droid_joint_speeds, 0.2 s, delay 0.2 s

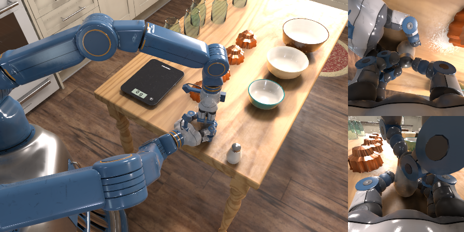R joints -1 85 20 87 164 60 -125, 633 139 790, 88 46 -11, 46 -89 0, 38, tips 0 -31 116, 15 28 117, -15 32 118. L joints -5 66 -3 49 -18 68 -105, 641 142 837, 0 -1 -100, 42 91 -1, 18, tips 0 21 107, 15 -20 109, -15 -19 109. Torso joints 105. Camera 426 -432 1564, 11 62 -78, 98 -18 -1

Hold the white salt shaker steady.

[0.00, 0.00, 0.00, 0.00, 0.00, 0.00, 0.00, 0.79, 0.000, 0.000, 0.000, 0.000, 0.000, 0.000, 0.000, 0.000, 0.000, -0.01, -0.02, 0.00, 0.01, 0.00, 0.02, 0.00, 0.86, 0.000, 0.015, 0.008, 0.012, -0.019, 0.010, -0.014, -0.010, 0.005, 0.000]
